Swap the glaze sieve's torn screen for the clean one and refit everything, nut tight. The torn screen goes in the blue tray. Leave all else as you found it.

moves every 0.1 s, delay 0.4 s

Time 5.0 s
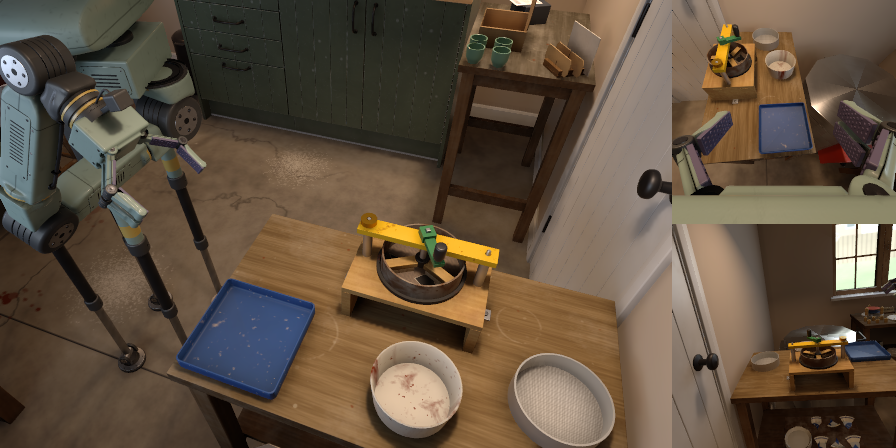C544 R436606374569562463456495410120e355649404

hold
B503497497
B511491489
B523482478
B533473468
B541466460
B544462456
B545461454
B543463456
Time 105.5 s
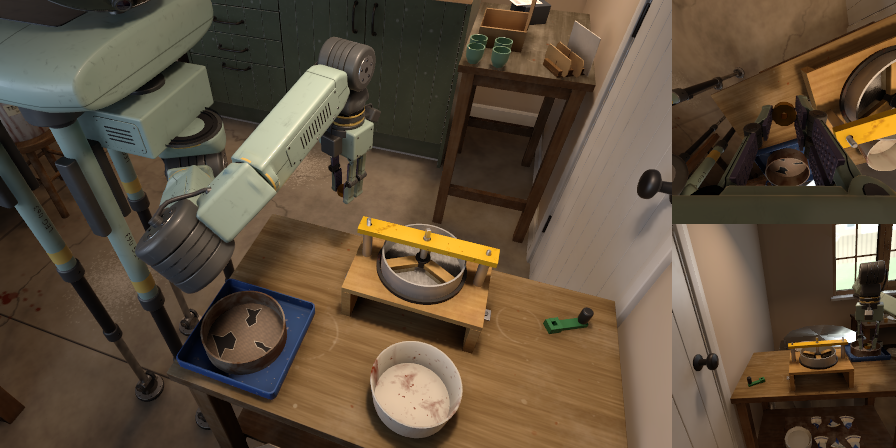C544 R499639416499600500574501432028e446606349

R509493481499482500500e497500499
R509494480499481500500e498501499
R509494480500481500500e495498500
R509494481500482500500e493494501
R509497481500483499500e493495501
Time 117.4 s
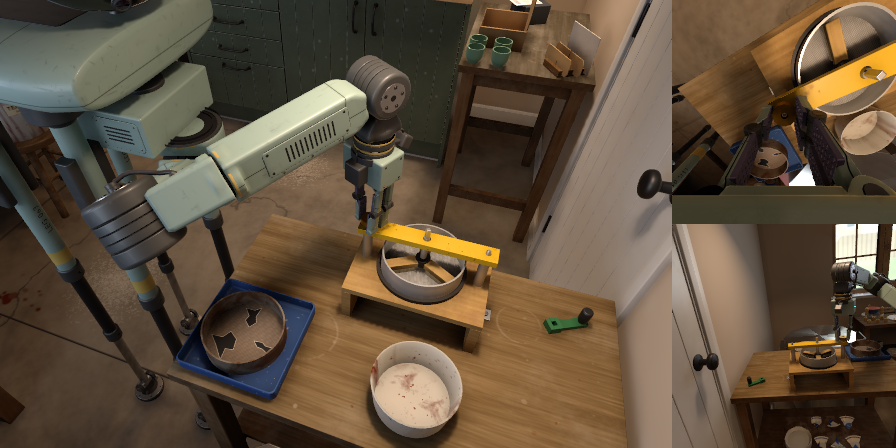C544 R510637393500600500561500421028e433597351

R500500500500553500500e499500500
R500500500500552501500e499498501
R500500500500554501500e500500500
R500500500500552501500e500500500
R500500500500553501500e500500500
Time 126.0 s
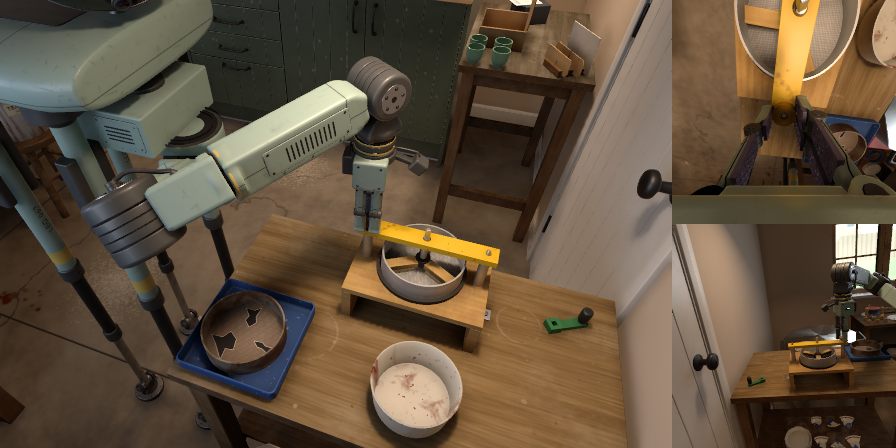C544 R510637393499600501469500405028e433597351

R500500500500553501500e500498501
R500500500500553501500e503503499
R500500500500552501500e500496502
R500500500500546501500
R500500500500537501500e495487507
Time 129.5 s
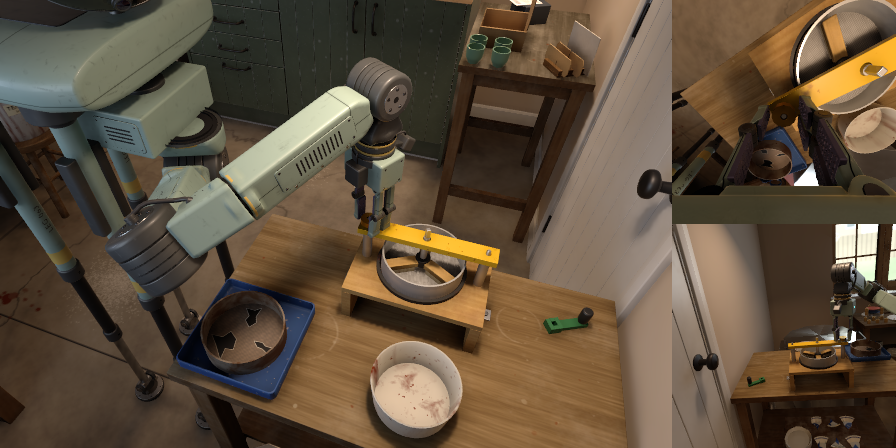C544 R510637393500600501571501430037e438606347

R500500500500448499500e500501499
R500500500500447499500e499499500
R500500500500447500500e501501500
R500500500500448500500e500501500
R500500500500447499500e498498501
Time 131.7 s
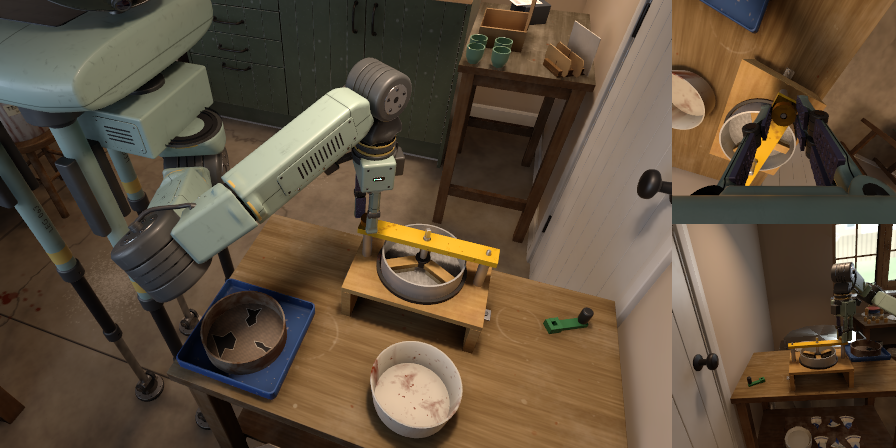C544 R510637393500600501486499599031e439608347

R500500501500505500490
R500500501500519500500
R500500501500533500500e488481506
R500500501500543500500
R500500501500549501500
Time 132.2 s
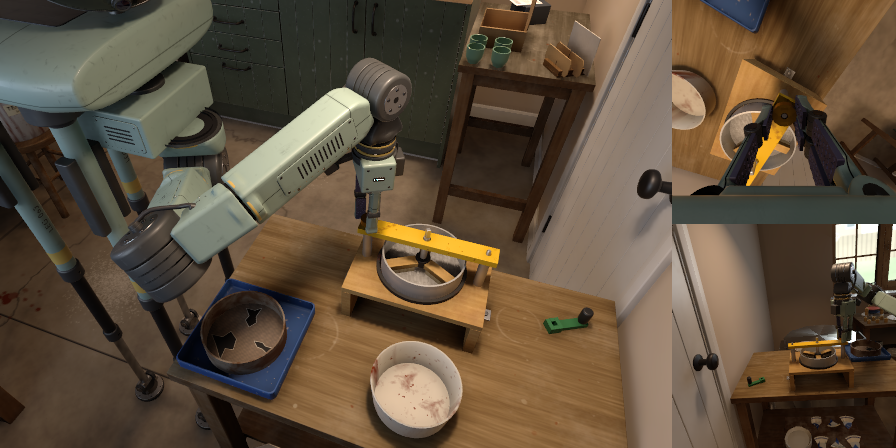C544 R510637393500600501487499599028e439608347

R500500501500551501500e492484507
R500500501500552501500e498494503
R500500501500551501500e501499501
R500500501499550501500e502500500
R500500501499551501500e502500500
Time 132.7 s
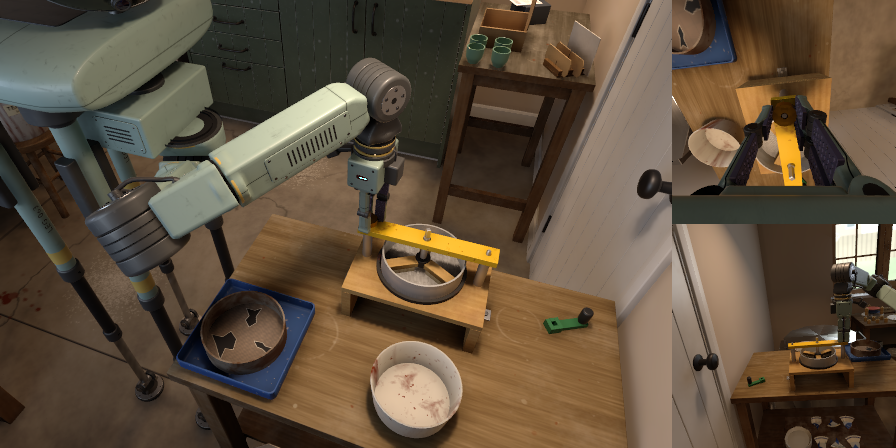C544 R510637393500600501553499585028e434599350

R500500501500550501500e501499501
R501500501500551501500e501499501
R501500501500551501500e502499501
R501500501500551501500e502499500
R501500500500550501500e502500500
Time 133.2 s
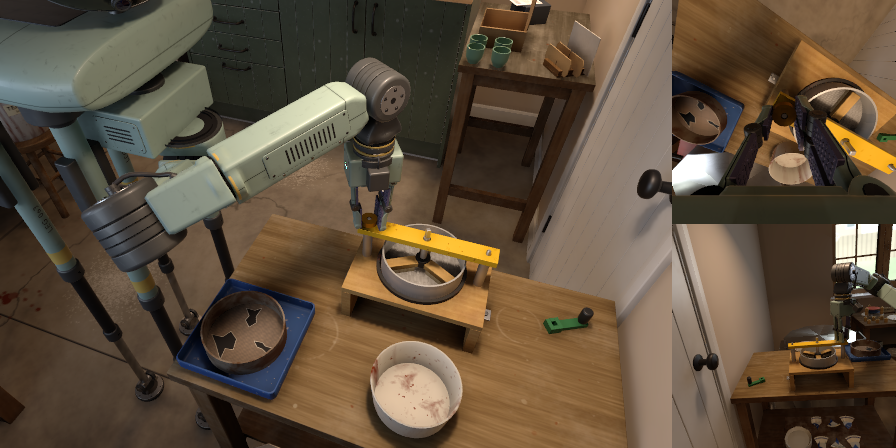C544 R510637393500600501600500506028e433598350

R501500500500551501500e504504498
R501500500500551501500e501500500
R501500500500550501500e500498501
R501500500500551501500e502502499
R500500500500552501500e500500500
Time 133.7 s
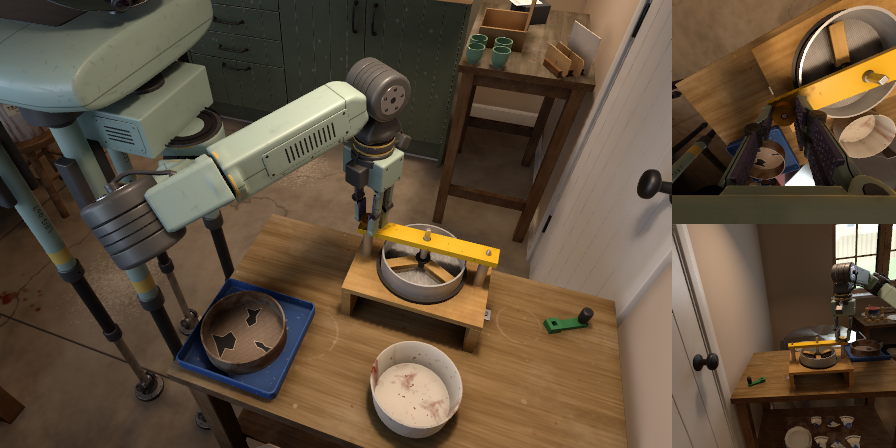C544 R510637393500600500564500423028e433597351

R500500500500549500500e499499500
R500500500500543500500e500500500
R500500500500538500500e501502499
R500500500500534500500e501502499
R500500500500532501500e502503499
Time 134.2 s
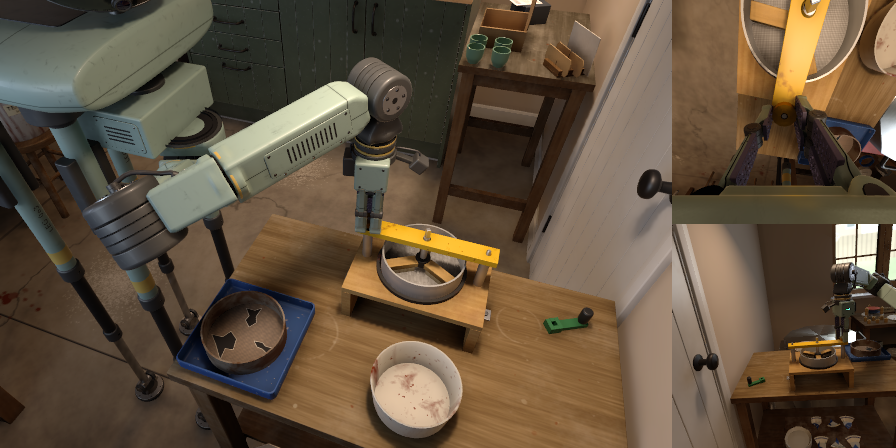C544 R510637393499600501477500403028e433597351

R500500500500531501500e500499501
R500500501500530500500e500501499
R500500501500528500500e500501499
R500500501500527500500
R500500500500523500500e495493504
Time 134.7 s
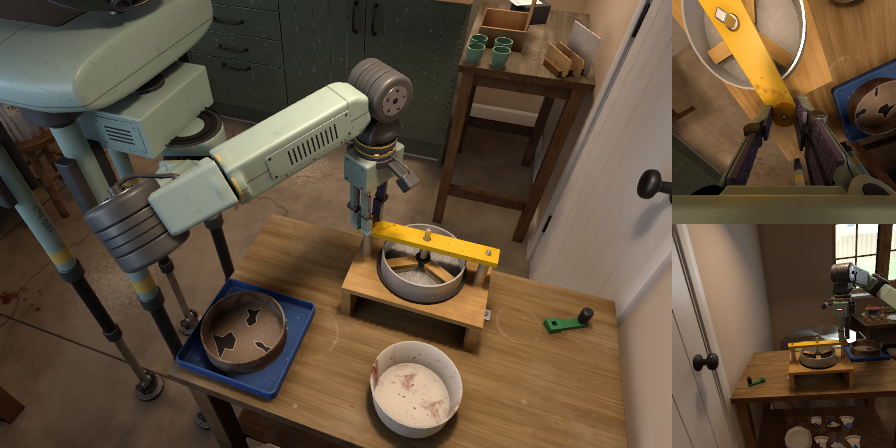C544 R510637393499600501422500437028e434598350

R500500500500518500500e499499500
hold
hold
hold
R500500501500501500519
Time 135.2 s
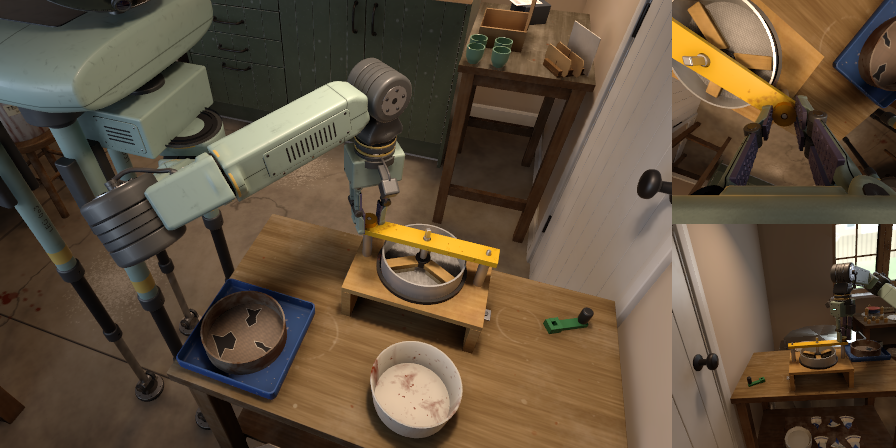C544 R510637393499600501402500478028e433596351

hold
hold
hold
hold
hold
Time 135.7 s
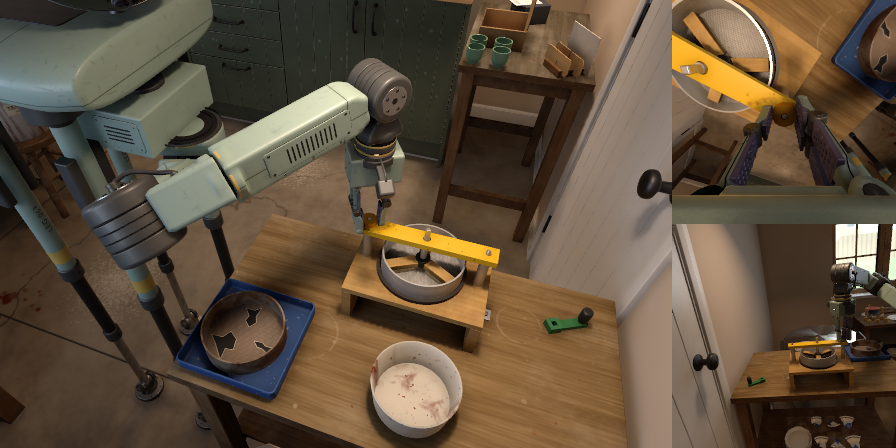C544 R510637393499600501401499483031e433597351

R500495500
R500484500
R503474498500498500500
R511468496501494499500
R522471493501490498495
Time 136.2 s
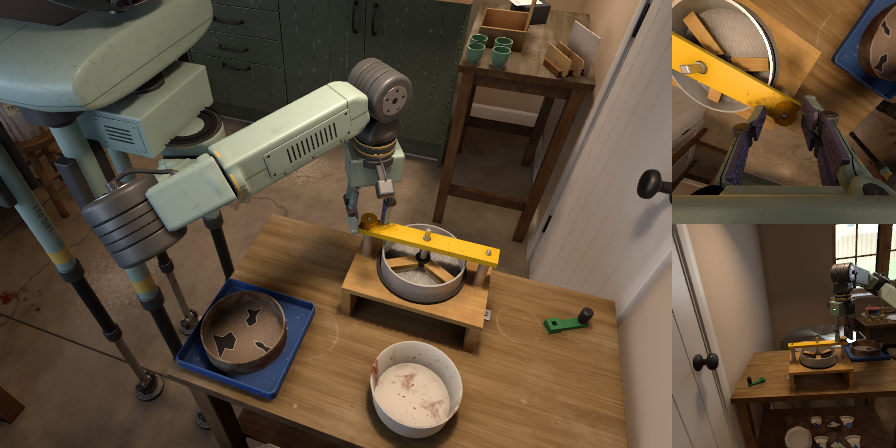C544 R510637394499600501401499484047e433597351

R533485489500486497500
R540498486499483496500
R542503485499482495500
R543504485499482495500
R542505486499483496500
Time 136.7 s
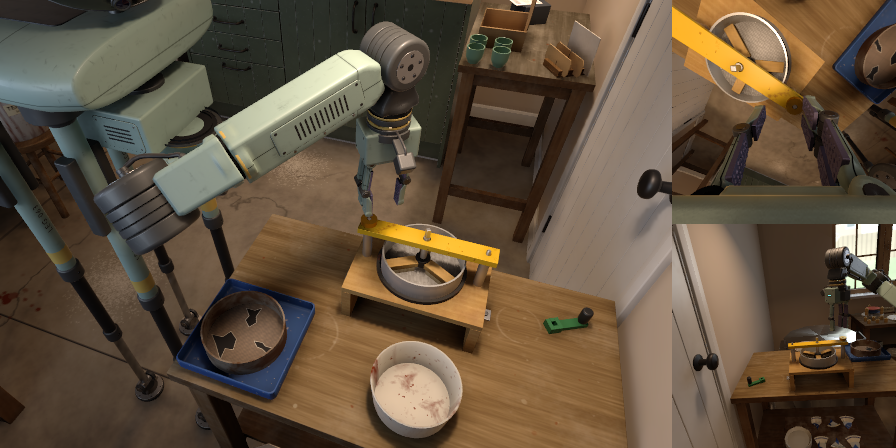C544 R516624391501600502404502473046e437593353

R542505486498483495500
R543506485498482495500
R543505485498482495500
R543505486498482495500
R543505486497482495500
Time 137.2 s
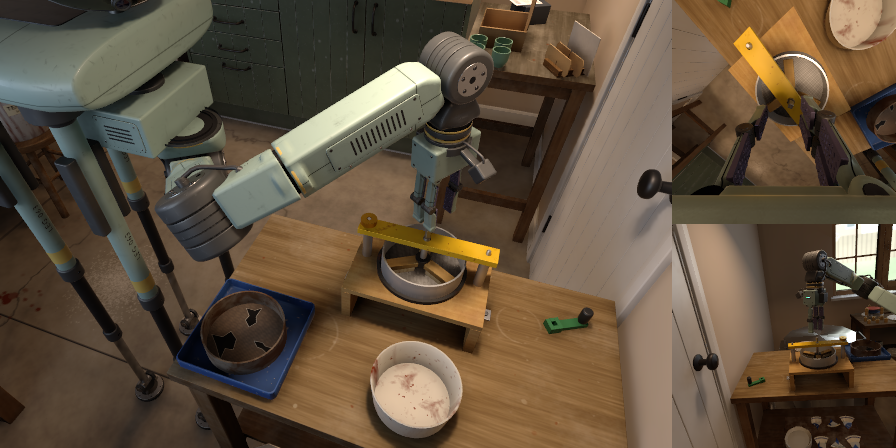C544 R539625384507600503418508444042e454598355

R543505485497482495500
R543506485497483495500
R542508486497483494500
R542511486496482494500
R540516486496483495500
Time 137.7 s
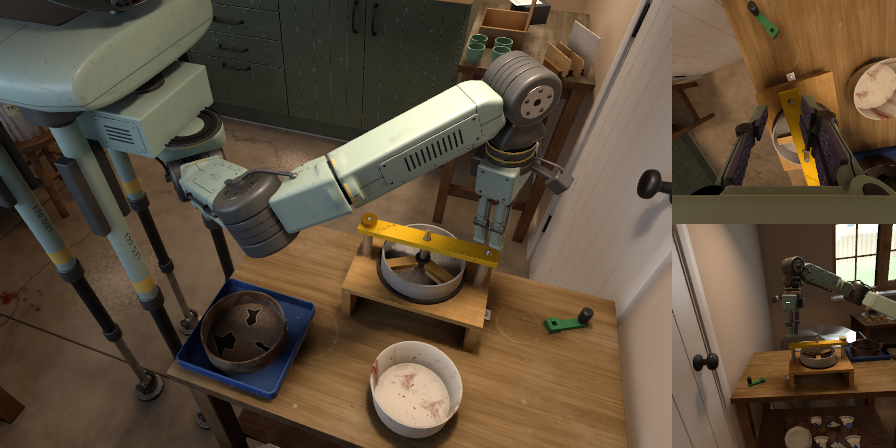C544 R559627377514599503439511422042e469602360

R537522487496483495500
R533530489495483494500
R527536490495482494500
R520539493495483495500
R514542495495483495500
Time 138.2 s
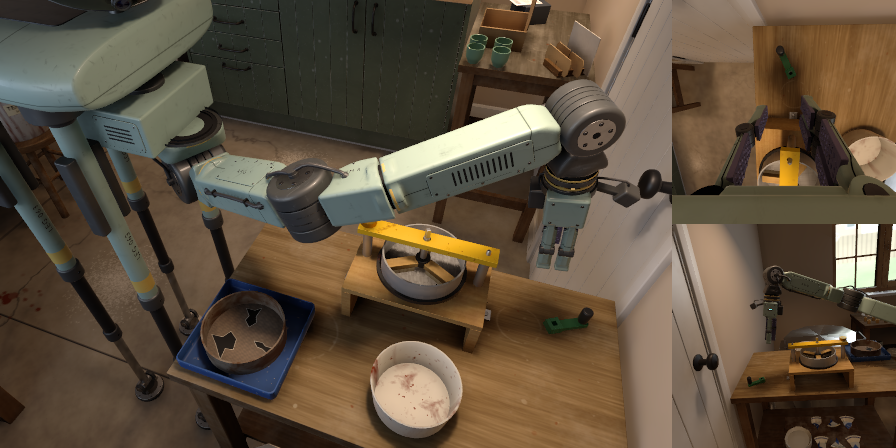C544 R583633369521598504471510405042e485607370

R508545497495484495500
R503542498496487496500
R501534500498491497500
R500522500499496498500
R500511500
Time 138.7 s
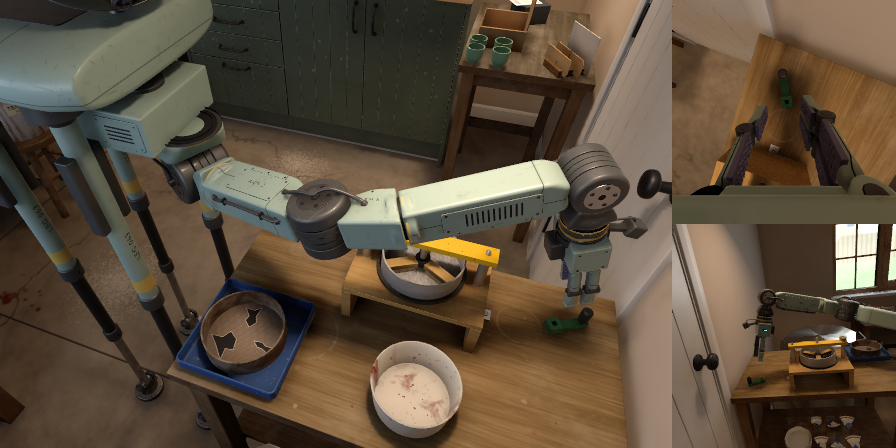C544 R594650365528596504500504400042e491617371

R500503500
hold
hold
R500513500
R501527500
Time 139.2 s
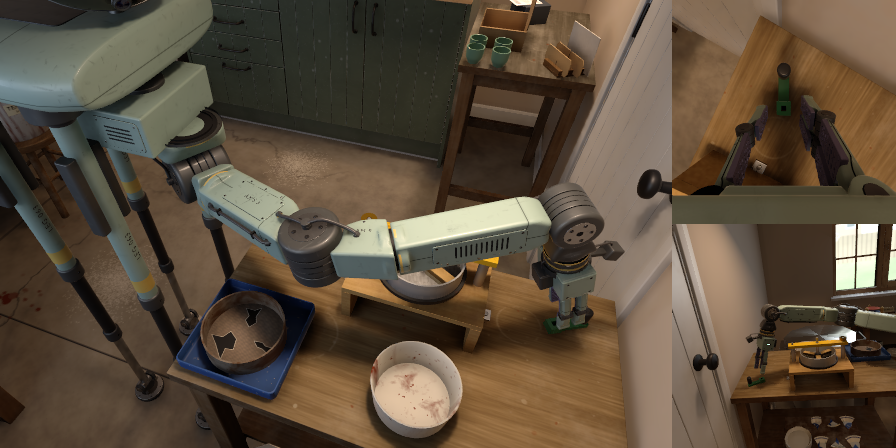C544 R595666365532595504514500401042e487626365

R501531500
R500523500501500500500e500516497
R499512500
R500505500
hold
R500500500500500500473
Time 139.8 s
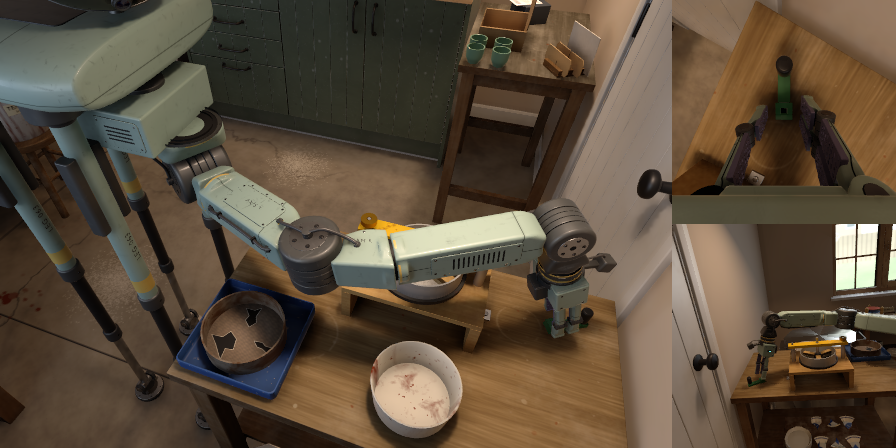C544 R595673365531595504514500401042e486630364

hold
hold
hold
hold
hold
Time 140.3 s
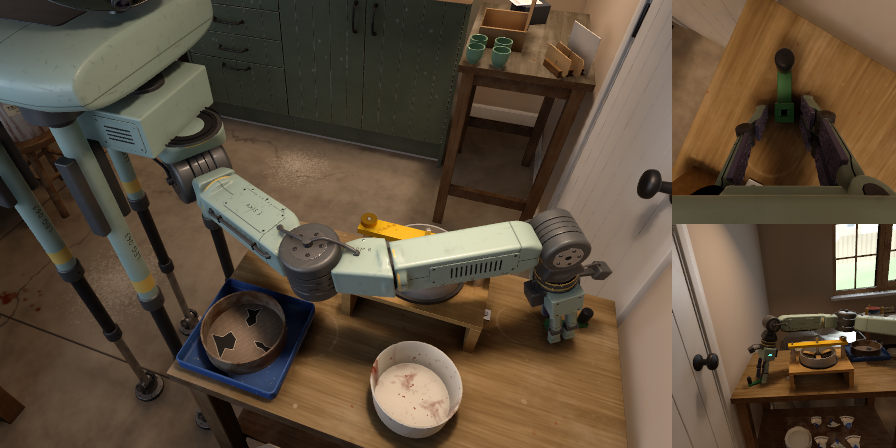C544 R595678365531595505514500401042e486633363

hold
hold
hold
hold
R500486500
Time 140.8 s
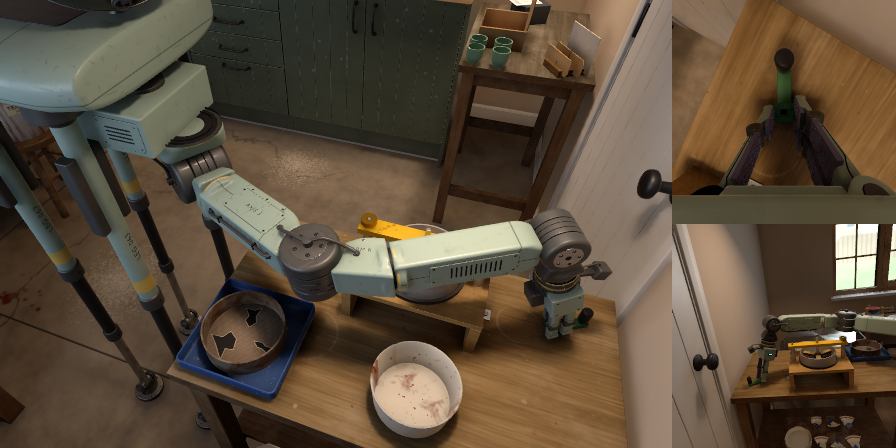C544 R595678365531595505514500401024e486633363

R499472500500502501500
R496461501500508502500
R494459502501515503500
R491459503501518503500
R488460504501518503500
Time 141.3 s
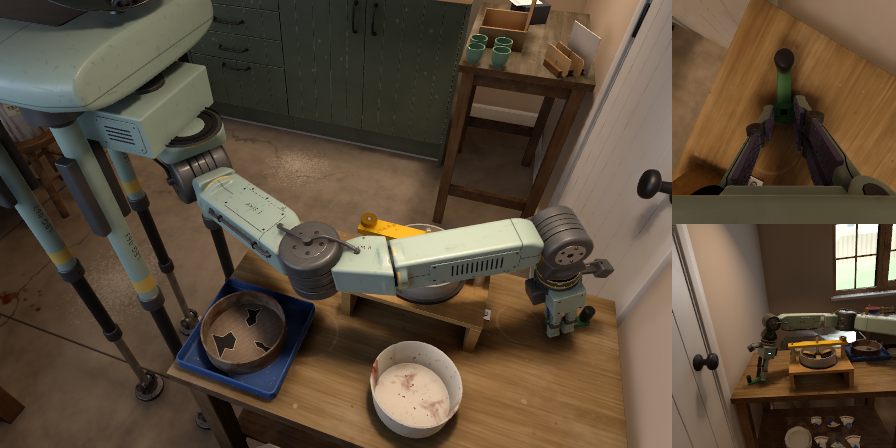C544 R595676365531595505513501401024e486632364

R484462505501518503500
R481464506500518503500
R478467507500519503500
R476470509500519502500
R472472510500519502500
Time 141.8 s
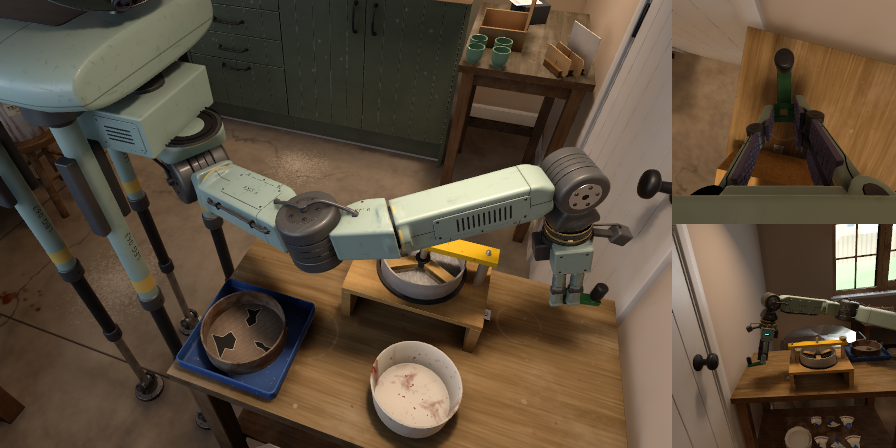C544 R591655366527596499488502401024e487619367

R470474510500518502500
R468476510500518502500
R468478511500519501500
R467478512499519501500
R467478512499518501500
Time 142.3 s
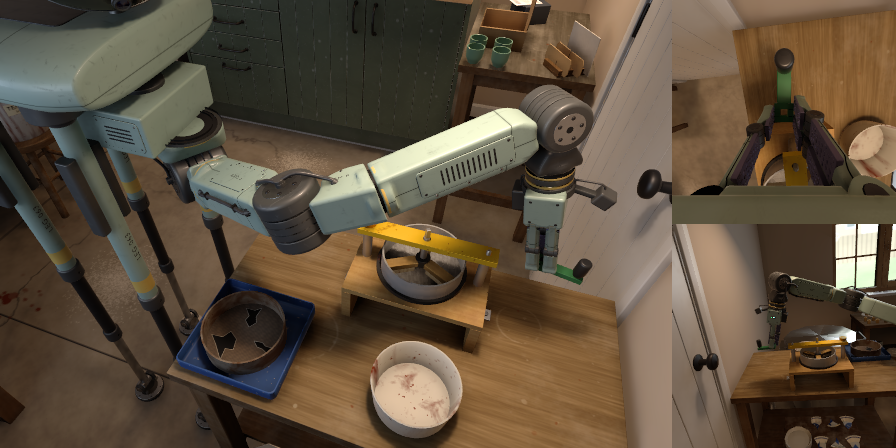C544 R577636371521597489452501412024e481607366

R467478511499519500500
R467478511499519500500
R467479511499518500500
R466481512498518500500e483485501
R465488512498519499500
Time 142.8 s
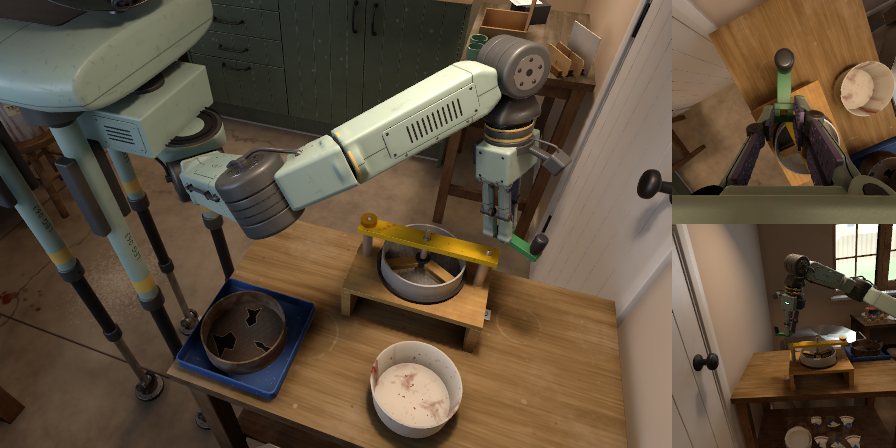C544 R561625376516597482427499431024e470597364

R465499512498519499500
R472516509498518499500
R482530506498516498500
R491533503499510499500
R497527501500504500500
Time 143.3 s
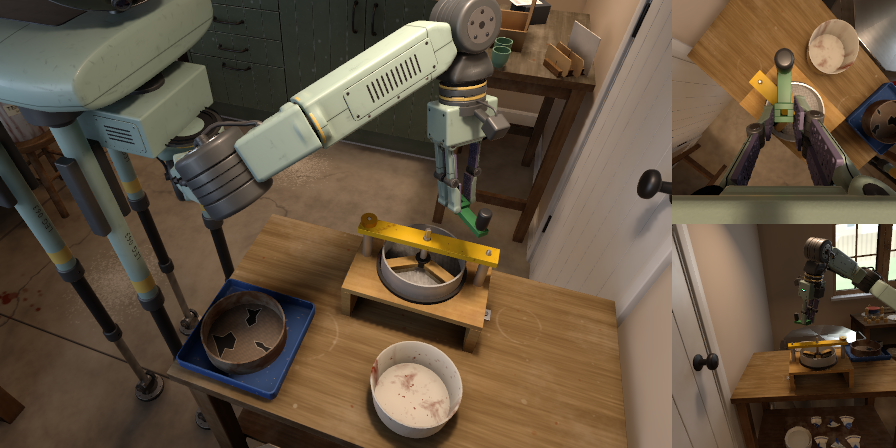C544 R541615383510596473407499464024e460589364

R499516501
hold
R500500500
hold
hold
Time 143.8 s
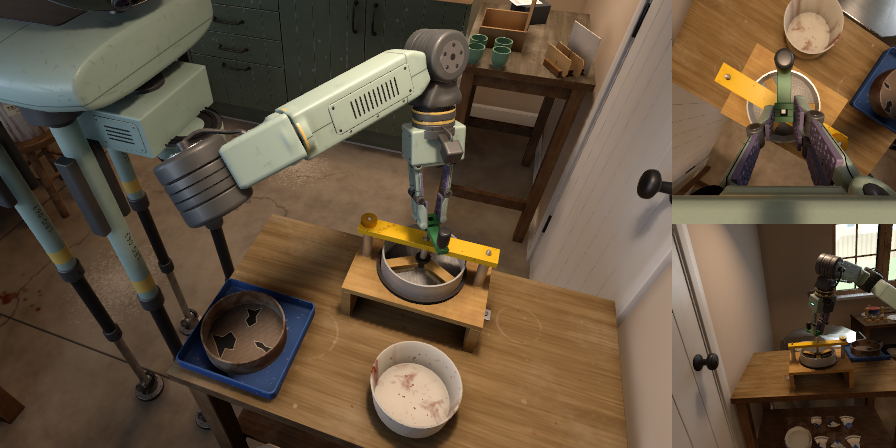C544 R534627385506595469402500482024e454589361

R501501500
R501503500
R501504500
R501505500500500499500
R500505500
R500505500
R500505500
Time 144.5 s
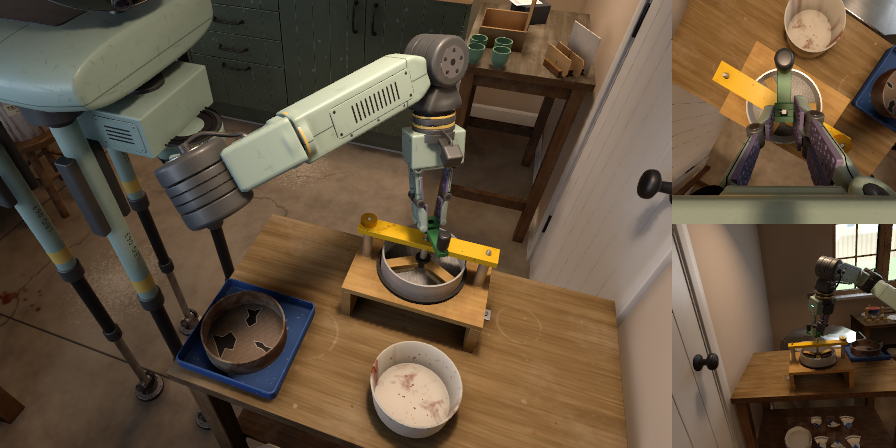C544 R534629385506595469402500482024e454590360

R500505500
R500505500
R500505500
R500505500
R500505500
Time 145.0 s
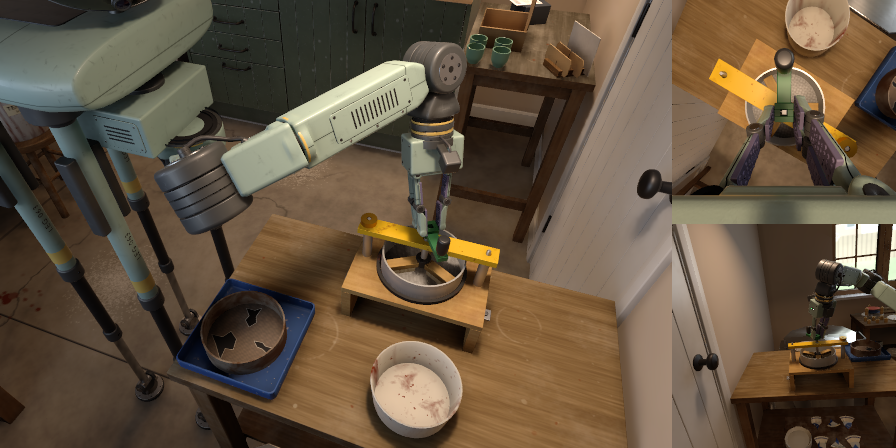C544 R535632385507595469402501482024e454591359

hold
R500501500
hold
hold
R500501500500500500518
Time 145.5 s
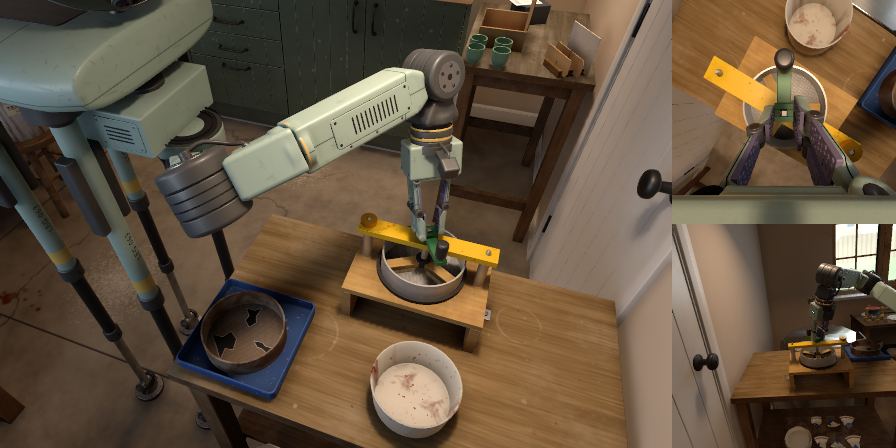C544 R535635385507595469402501482024e454592359

hold
hold
hold
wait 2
R500494500
R500484500
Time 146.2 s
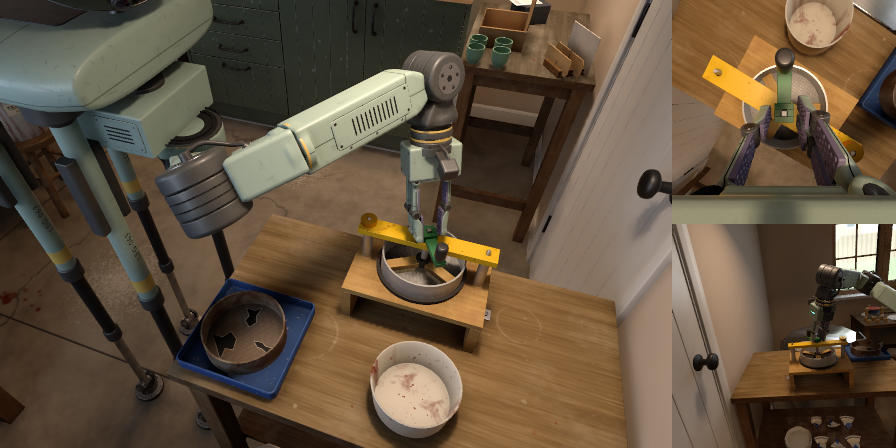C544 R535635385507595469402501482037e454592359

R495474502502499499500
R486470506504499496500
R476471510507499493538e473500492
R467476515508498492500e466506487
R462480516509498491500e463509486
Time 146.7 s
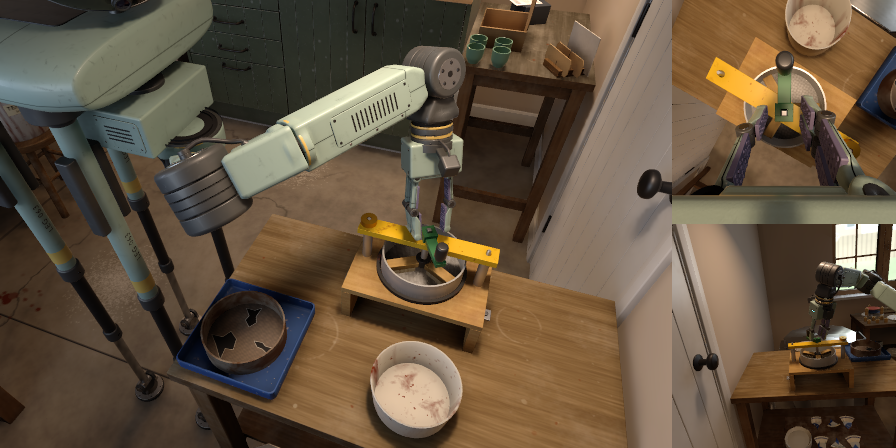C544 R535633385507595469402501482042e454591359

R461481517509499492500e464510487
R467484514508499494500
R476489511505499496500
R486494506
R493498503501500500500
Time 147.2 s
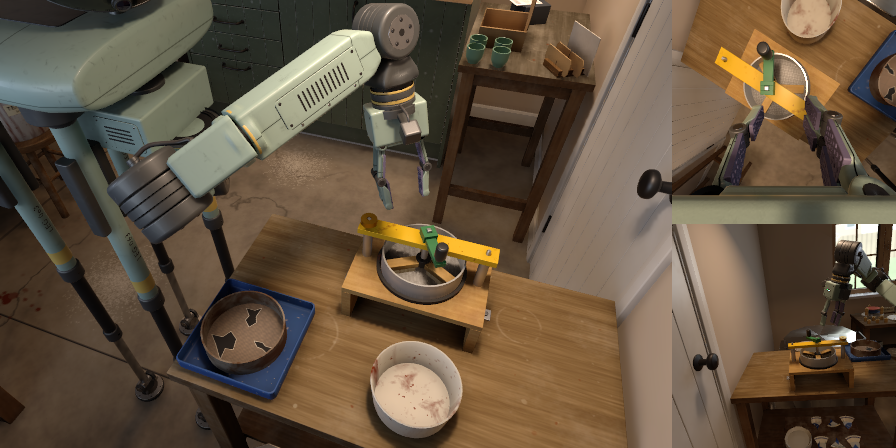C544 R521618391520596481403516480056e439591355

hold
hold
hold
hold
hold
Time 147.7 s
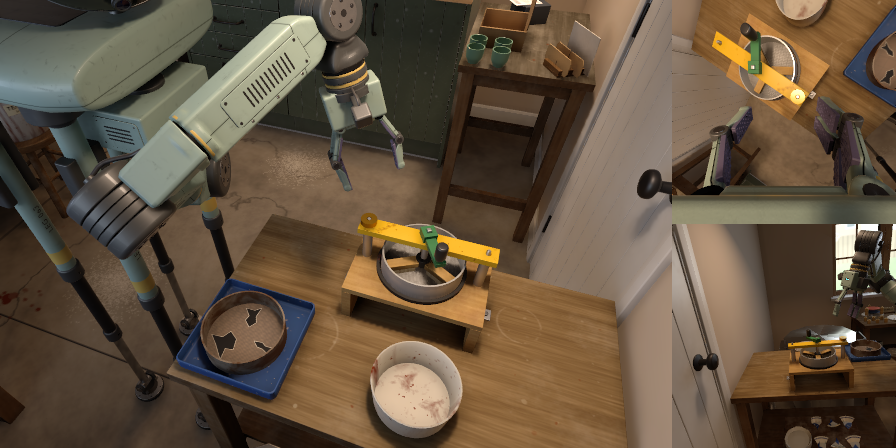C544 R510612396527596488405525481080e429594352

hold
hold
hold
hold
hold
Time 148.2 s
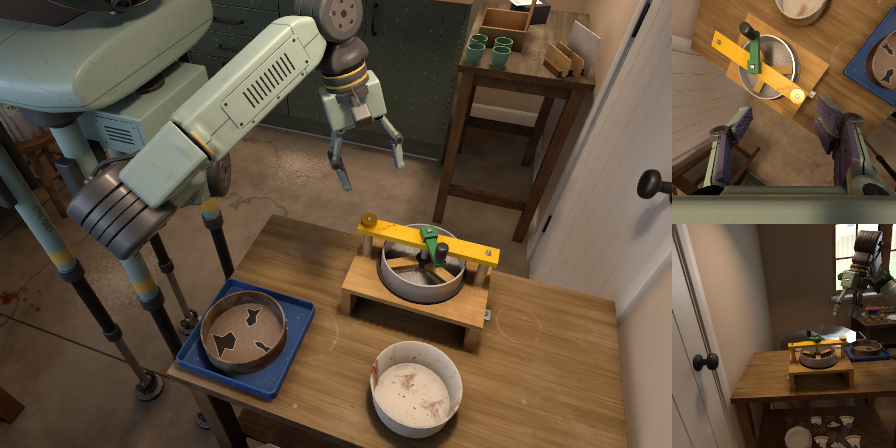C544 R510613396527596489405524481080e430594352

hold
hold
hold
hold
hold
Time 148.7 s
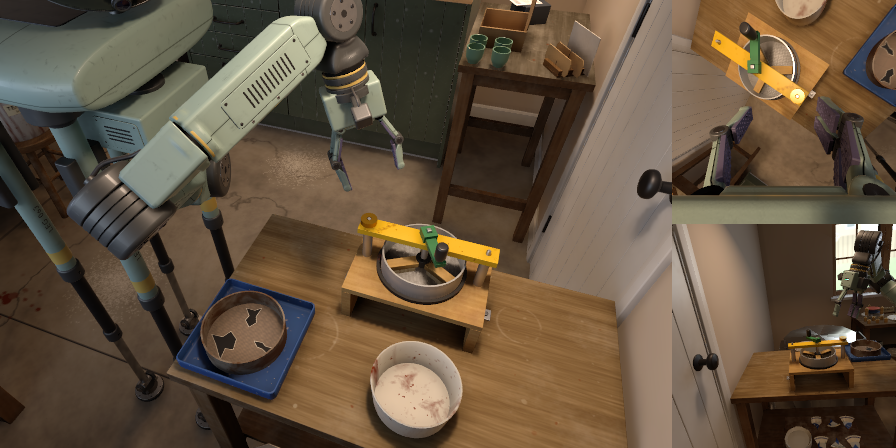C544 R510613396527596489405524481080e430594352

done
